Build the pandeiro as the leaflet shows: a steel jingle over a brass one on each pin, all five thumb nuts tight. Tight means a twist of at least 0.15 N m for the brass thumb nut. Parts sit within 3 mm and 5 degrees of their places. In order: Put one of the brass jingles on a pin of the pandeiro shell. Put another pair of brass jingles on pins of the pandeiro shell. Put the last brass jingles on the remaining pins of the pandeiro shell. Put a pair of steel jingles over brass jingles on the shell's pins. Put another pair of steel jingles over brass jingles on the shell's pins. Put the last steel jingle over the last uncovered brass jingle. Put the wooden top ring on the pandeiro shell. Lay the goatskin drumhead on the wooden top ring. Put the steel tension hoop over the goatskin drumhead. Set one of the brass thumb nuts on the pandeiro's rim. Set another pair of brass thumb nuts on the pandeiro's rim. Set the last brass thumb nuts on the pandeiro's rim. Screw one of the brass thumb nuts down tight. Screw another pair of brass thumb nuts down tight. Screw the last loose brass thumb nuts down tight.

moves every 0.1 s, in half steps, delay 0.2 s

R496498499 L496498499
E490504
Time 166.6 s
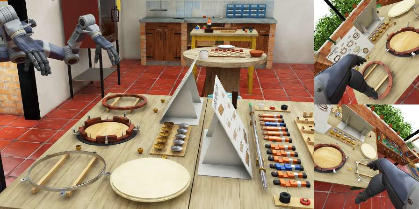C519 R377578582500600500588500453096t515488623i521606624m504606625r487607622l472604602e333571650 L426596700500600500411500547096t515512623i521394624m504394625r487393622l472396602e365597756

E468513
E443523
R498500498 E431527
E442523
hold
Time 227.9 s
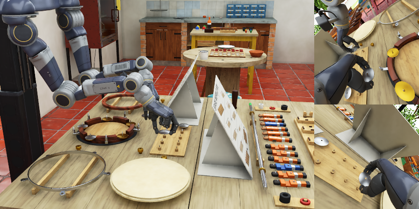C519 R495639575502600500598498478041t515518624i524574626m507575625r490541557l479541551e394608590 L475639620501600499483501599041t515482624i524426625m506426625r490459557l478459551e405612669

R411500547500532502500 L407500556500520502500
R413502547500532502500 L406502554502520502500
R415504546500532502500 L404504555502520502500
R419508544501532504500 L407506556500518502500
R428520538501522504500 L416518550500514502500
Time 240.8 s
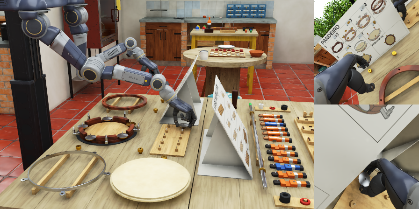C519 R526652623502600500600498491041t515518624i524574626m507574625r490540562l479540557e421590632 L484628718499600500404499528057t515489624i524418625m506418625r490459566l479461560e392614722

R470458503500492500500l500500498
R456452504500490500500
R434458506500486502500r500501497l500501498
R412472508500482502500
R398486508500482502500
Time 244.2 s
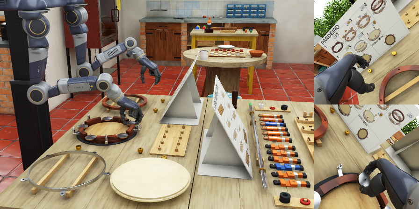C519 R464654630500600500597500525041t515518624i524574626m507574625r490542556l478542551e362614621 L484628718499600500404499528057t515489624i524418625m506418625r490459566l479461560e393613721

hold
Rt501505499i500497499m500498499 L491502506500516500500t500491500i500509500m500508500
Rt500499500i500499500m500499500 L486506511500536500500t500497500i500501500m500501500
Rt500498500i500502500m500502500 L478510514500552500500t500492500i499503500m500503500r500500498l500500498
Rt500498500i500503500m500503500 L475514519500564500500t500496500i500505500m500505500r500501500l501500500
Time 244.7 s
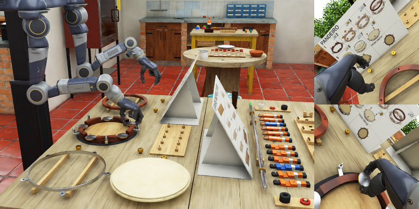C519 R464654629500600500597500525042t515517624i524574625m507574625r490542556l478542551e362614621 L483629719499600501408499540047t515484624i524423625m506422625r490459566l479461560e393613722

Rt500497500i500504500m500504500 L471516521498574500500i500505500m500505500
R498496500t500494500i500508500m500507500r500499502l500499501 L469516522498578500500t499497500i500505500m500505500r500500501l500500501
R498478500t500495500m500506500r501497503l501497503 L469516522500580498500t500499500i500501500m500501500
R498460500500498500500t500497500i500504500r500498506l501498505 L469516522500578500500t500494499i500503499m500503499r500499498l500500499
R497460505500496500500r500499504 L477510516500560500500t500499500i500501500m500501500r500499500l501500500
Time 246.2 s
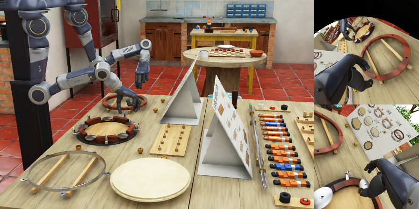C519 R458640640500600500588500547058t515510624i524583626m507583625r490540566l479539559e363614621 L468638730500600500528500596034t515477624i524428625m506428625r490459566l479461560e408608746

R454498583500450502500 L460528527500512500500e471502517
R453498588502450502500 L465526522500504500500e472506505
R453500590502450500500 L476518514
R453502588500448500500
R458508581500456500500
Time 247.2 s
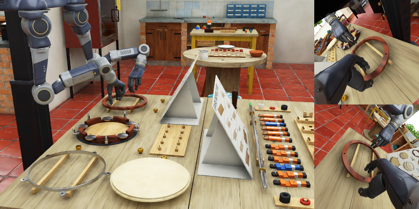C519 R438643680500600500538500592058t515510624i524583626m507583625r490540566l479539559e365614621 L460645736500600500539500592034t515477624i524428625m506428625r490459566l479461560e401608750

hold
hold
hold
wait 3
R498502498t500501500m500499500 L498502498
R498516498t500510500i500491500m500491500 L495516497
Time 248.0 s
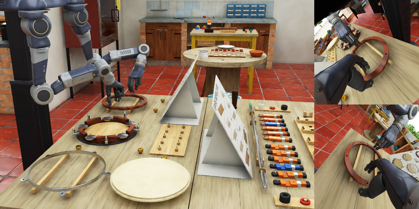C519 R437645682500600500539500592058t515510624i524583626m507583625r490540566l479539559e365614620 L460645736500600500539500592034t515477624i524428625m506428625r490459566l479461560e401608750

R498530498t500503500i500499500m500499500 L495530497
R498534498t500507500i499497500m500497500r500501499l500500499 L496534499
R498532498500500500500i500494500m500495500r500501500l500500501 L498530498
R498520500i500495500m500495500 L498518498
Rt500504500i500494500m500495500r500500501l500500501
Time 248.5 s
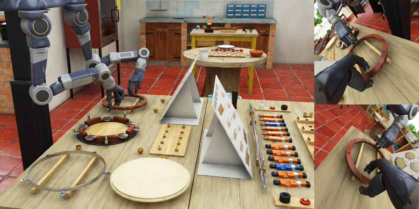C519 R437653682500600500539500592042t515518624i524576626m507575625r490541566l478539559e364614619 L460652736500600500539500592034t515477624i524428625m506428625r490459566l479461560e400609749

Rt500501500m500499500
Rt500505499i500496499m500497499r500500499l501500499
Rt500501500i500498500m500499500r500499500
Rt500505499i500497499m500497499r500500499
Rt500499500i500501500m500501500r500500501
Rt499500500m500500501
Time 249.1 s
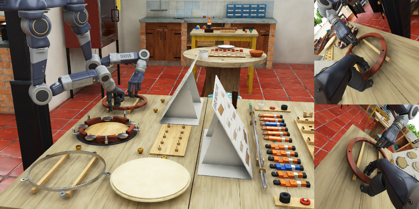C519 R437653682500600500539500592032t515523624i524570625m507571625r490540566l479539559e364614619 L460653736500600500539500592034t515477624i524428625m506428625r490459566l479461560e400609748

Rt500498501m500501501 L498498498
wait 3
Rt500506500i500496500m500495500 Lt500495500i500505500m500505500
hold
Rt500506500i500496500m500495500 Li500505500m500505500
Rt500506500i500496500m500495500 Lt500496500i500505500m500505500
Rt500505500i500496500m500495500 Lt500496500i500505500m500505500
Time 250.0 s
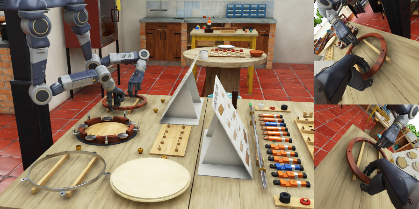C519 R437653682500600500539500592026t515527625i524568625m507568625r490540566l479539559e364614619 L460653736500600500539500592026t515473624i524432625m506432625r490459566l479461560e400609748

Rt500505500i500495500m500495500 Li500505500m500505500
Rt500505500i500495500 Lt500496500m500505500
R498496498t500501499i500495500m500499499 L498496498t500496500i500500499m500501500
R498488498t500505499i500499500m500497499 L498488500t500497499i499504499m500502499l500500499
R497478496t501513496i499495498m499493497r500500498l500500499 L498478500t501489496i499508498m499506497r500500498l500500498
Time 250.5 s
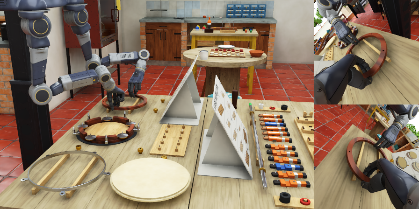C519 R437653682500600500539500592016t515532625i524563626m507563626r490540566l479539559e364614619 L460653736500600500539500592017t515470625i524437626m506438626r490459566l479461560e400609748

R499474494t502521493i498492497m499489496r500500497l500500497 L501472496500500500500t501482493i498512496m499511495r500500497l501500497
R500474490t502522492i498489496m499487495 L504472489500502500500t502480493i498512496
R503466481500504500500r500500497 L508466478500504500500r500500497l501499497
R505460471500506500500r500500497l501501498 L514458467500506500500m500510496r500500497e522488518
R508458452500508500500l501501498 L521458447500508500500l500500498e532478531
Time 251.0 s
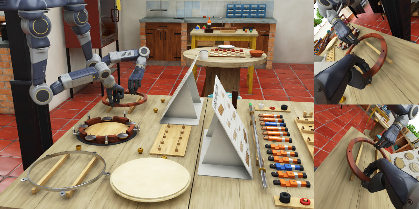C519 R437647681500600500539500592014t515534624i523562625m506563626r490540564l479539557e364614620 L460647734500600500540500592014t515468624i523438625m506439625r490460563l479461557e402608749

R511462435500508500500r500500497l501501498 L528462428500508500500r500500497l500500498e543472537
R510476421500510500500l500500498 L529474412500510500500e553466533
R509488413500510502500r500500497l500500498 L527486404500510500500r500499497l500499498e558468518
R504496410498510502500 L523494400500510500500e556478494
R500498409498510500500r500501498l500501498 L518498399498510498500e552486474
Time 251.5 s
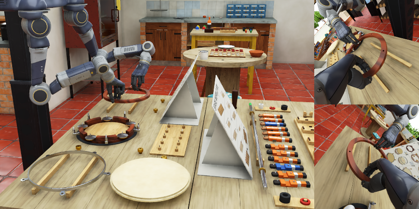C519 R440638665500600501546499589014t515534624i523562625m506563626r490540560l479540554e362614619 L467638717500600500547500588014t516468624i523438625m507439625r490460559l479460554e414600757

R494498410500510500500 L513500400498510498500t501481493r500499498l500499498e549488467
R488500411500512500500 L506500399500510498500
R482500412498512500500r499501499l500501499 L500498400500510498500
R478500412498510500500e481498497 L496498399498510498500r499499499
R472498414498510500500 L490500400498510498500
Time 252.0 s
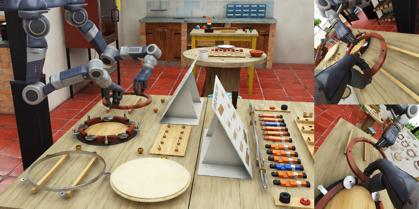C519 R439638641500600500555500583014t515534624i523562625m506563626r491541557l479541551e356613619 L471638689500600500556500583014t516468624i523438625m507439625r490458556l478459551e427597748

R466500415500510500500r500501499 L484500401500510500500
R460500416500510500500 L479498404500510500500
R457500418498510502500 L473500405500510498500
R451502421498512502500 L467502408500510498500
R448506426500512500500 L464506411498510498500
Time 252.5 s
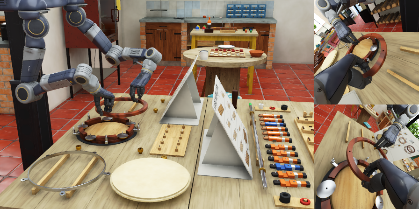C519 R431638617500600500563500578014t515534624i523562625m506563626r490542556l478542551e350612620 L468637663499600500563500577014t515467624i523438625m507439625r490457556l478458551e436594733

R449516432 L462516422
R455526439 L462526434500502500500
R467530453498502502500 L467532451500502500500
R476528470e496498499 L476530470
R487516486 L487518486
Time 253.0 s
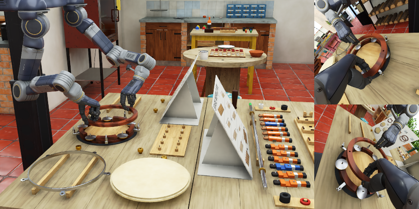C519 R418643597500600500568500573014t515534624i523562625m506563626r490542556l478542551e347611622 L458642640500600501568500573014t515468624i523438625m507439625r490457556l478458551e438593721

hold
hold
L499500504
hold
hold
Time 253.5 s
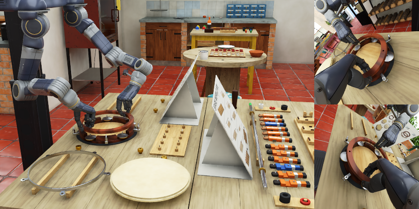C519 R417645595499600500568501573014t515534624i523562625m506563626r490542556l478542551e346611622 L456645638500600500568500573014t515468624i523438625m507439625r490457556l478458551e437594719

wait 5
R498500502 L499498504
hold
L499500504
R498498502
hold
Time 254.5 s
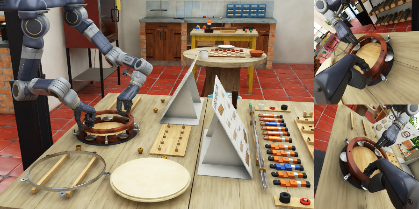C519 R417645595499600500568501573014t515534624i523562625m506563626r490542556l478542551e346611622 L456645638500600500568500573014t515467624i523438625m507439625r490457556l478458551e437594720

hold
R498504502500500498500 L498502502
R496508503 L498508502
R496508503 L498510502
R496508501 L498510502
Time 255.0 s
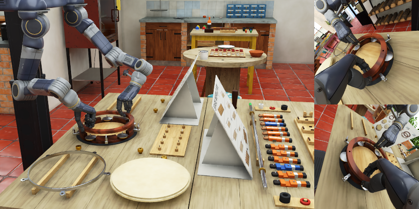C519 R417646596500600500568500573014t515534624i523562625m506563626r490542556l478542551e345610622 L456646639500600500568500573014t515468624i523438625m507439625r490457556l478458551e436594720

R498510500 L498510502
R498510500 L498510502
R498510502 L498508502
R498506502 L498506502
hold
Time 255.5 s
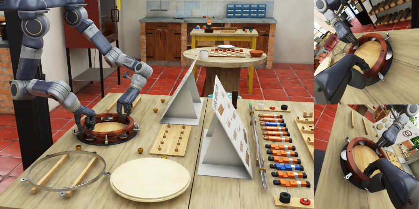C519 R417650596500600500568500573014t515534624i523562625m506563626r490542556l478542551e344610621 L456649639500600500568500573014t515468624i523438625m507439625r490457556l478458551e436595719

R498500500
hold
Rt501518493i499491497m499488495r500501500 Lt501483494i499509497
Rt500508498i500496499m500495498 Lt500492498i500504499m499504498
Rt500499500i500501500m500501500r500499500 Lt500501500i500499500m500499500
Rt500498500i500502500m500502500r500499500 Lt500502500i500498500m500498500
Rt500497500i500503500m500503500 Lt500503500i500497500m500497500
Rt500496500i500504500m500503500 Lt500504500i500496500m500496500
Rt500490500i500509500m500509500r500499502l500499501 L498498500t500509500i500491500m500490500r500502502l500501502
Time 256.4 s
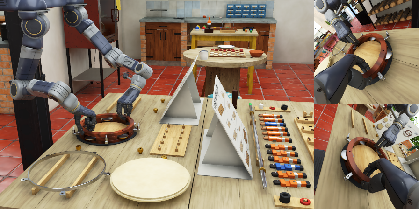C519 R417650595500600500568500573019t515531624i524564625m506565626r490542556l478542551e344610621 L456650639500600500568500573019t515470624i523436625m507437625r490457556l478458551e436595719

R498482502t500483500i500517500m500515499r500499506l500498505 L498484500t500517500i500484500m500483500r500502506l501502505
R500462502500502500500t500478500i500521500m500520499r500499506l500499504 L500462502t500520500i500480500m500480500r500500505l500501504
R510456498500516500500i500514500r500499504l501498504 L505456505498486500500m500485500r500500503l500501502
R523462494500538500500m500507500r500500502l501499504 L511464506498464500500r500500502l500500502
R539472489500560500500m500502500r500500502l501499504 L520474511500442500500t500503500r500500502
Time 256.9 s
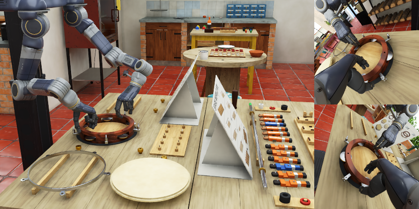C519 R418644595500600500572500570062t515509625i524586626m506586625r490541562l478540555e346611622 L457644639500600500565500576061t515491624i524414626m507415625r490459561l478460555e436595721

R552482485500574500500r500500502 L527480515502428500500r500500502e467526541
R558488483500582500500r500500502 L531486515500420500500r500500502l501500502
R558492483500586498500r500500502l500500501 L529490513500418500500r500500502
R558494482498586498500 L526492512500416500500r500500502
R561496479498584498500 L526492512500416500500l500500501
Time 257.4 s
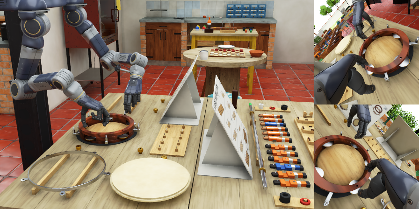C519 R431639591499600501600501509067t515506625i524587625m506588625r490540565l479539559e343610623 L464639642500600500505500600067t515494624i523412626m507412625r490459564l479460558e426602730

R573494477500566498500 L526492511500418500500r500501501
R585494475500542498500 L528492511502418500500
R594494471498520500500 L531494513502416500500l501500501
R596494469 L531494513502418500500
R596494469 L526494511502424500500
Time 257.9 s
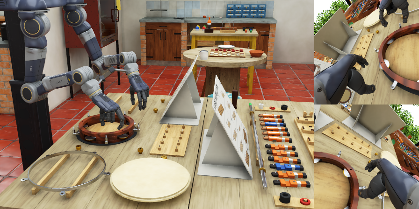C519 R452638584500600501591501459067t515506625i524587625m507588625r490540566l479539560e362614623 L473637645499600500432500574067t515494624i523412626m507412625r490460566l478461559e415608728

R594494469 L522494510502430500500
R594492469 L518494509502444500500
R596492469 L514496508502458498500
R590494472 L507498505500476498500e517492491
R583494473 L500498502500490500500
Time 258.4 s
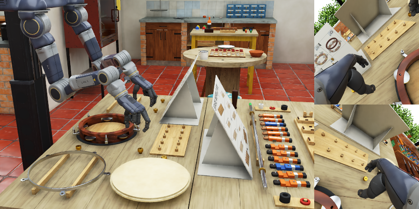C519 R479636575499600501591501459067t515506625i524587625m506588625r490540566l479539560e393609622 L479635648500600500403500524067t515494624i523412626m507412625r490460566l479461560e417607721

R567494480 L498498502
R550496485e548472493
R527498491 L498498500500502500500
hold
hold
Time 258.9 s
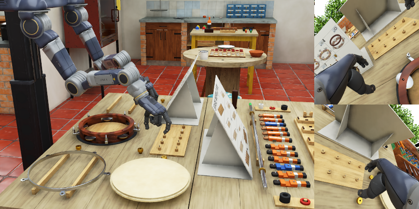C519 R496636569499600500591501459067t515506625i524587625m507588625r490540566l479539560e408602619 L480635648500600500402500520067t515494624i523412626m507412625r490460566l479461560e419606721

L496500503
hold
B500497500
B500490500
B500481501
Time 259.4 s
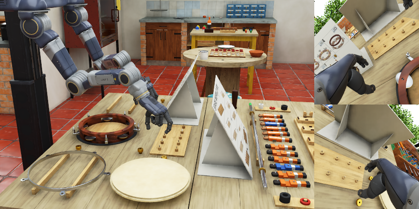C519 R496636569500600500591500459067t515506625i524587625m507588625r490540566l479539560e408602619 L479635648500600500402500521067t515494624i523412626m507412625r490460566l479461560e419606721

B500472501
L497498492 B500464500
B500457500
B500450501
B500445501
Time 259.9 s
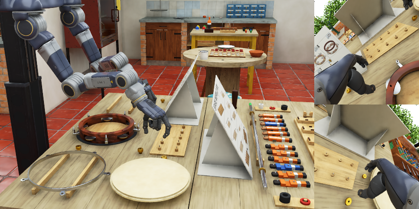C519 R493636553500600500591500459067t515506625i524587625m507588625r490540566l479539560e405602603 L477635632500600500402500520067t515494624i523412626m507412625r490460566l479461560e416606705

B500441500
B501438500
B501436501
B500435501
B500436501
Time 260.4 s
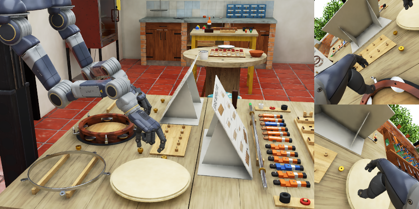C519 R488636522500600500591500459067t515506625i524587625m507588625r490540566l479539560e400602571 L471635600500600500402500520067t515494624i523412626m507412625r490460566l479461560e410606673

B500438501
B500442501
B500447500
B500453500
B500459501
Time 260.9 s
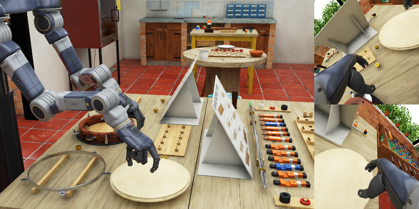C519 R482636487500600500591500460067t515506625i524587625m506588625r490540566l479539560e394602539 L465635565500600500402500520067t515494624i523412626m507412625r490460566l479461560e405606641

B500466501
B500475500
B500484500
B500492500
hold
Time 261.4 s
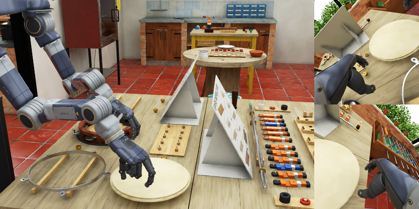C519 R480636473500600500592500460067t515506625i524587625m506588625r490540566l479539560e392602523 L463635551500600500402500520067t515494624i523412626m507412625r490460566l479461560e401606625

hold
hold
hold
hold
hold
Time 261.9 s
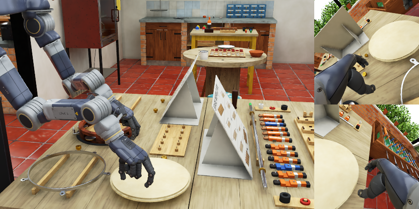C519 R480636473500600500592500460067t515506625i524587625m507588625r490540566l479539560e392602522 L463635552500600500402500520067t515494624i523412626m507412625r490460566l479461560e402606624

hold
hold
R493516497 L520502497
R488536490500502500500 L545504490
R487542486 L568506484
